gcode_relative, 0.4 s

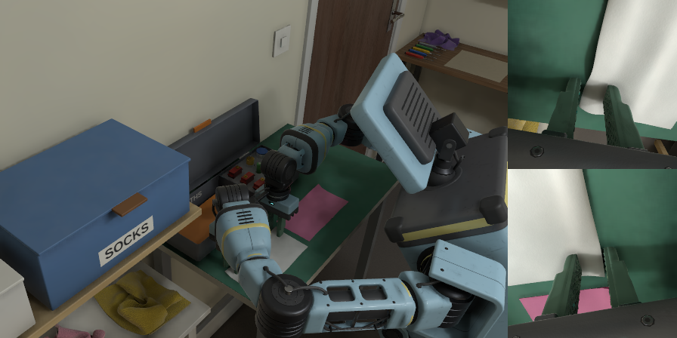R 523 53 14, -4 1 -100, 97 -22 -4, 24. L 569 227 13, -4 2 -100, -97 23 4, 24. Base. Camera 201 1046 966, 30 -75 -59, -91 -41 6

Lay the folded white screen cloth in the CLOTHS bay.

T1 G91 G1 X-3.2 Y1.2 Z-0.9 A-0.5 B0.0 C0.1 S14.0
T2 G91 G1 X-3.8 Y1.0 Z-0.5 A0.0 B0.0 C0.0 S15.1
